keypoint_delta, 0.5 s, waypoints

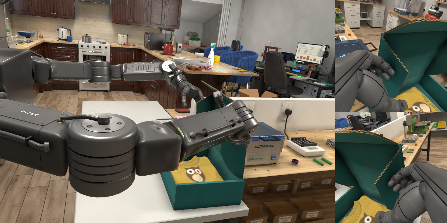R 186 274 665, -33 64 69, 90 0 43, 46, tips 13 10 104, 17 70 105, 3 69 105, -11 69 102, -23 71 92. L 123 274 939, 2 64 -77, -100 0 -2, 47, tips 13 -10 105, 17 -70 105, 3 -69 105, -11 -69 102, -23 -71 92. Base. Camera 1302, 3 31 95, 100 -9 0

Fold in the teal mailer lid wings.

R486509496497499499505499503t500500500i501502500m500500500r500501500l500499500 L486509496496501501505501501t500500500i501500500m500499500r500500500l500500500 B500500500
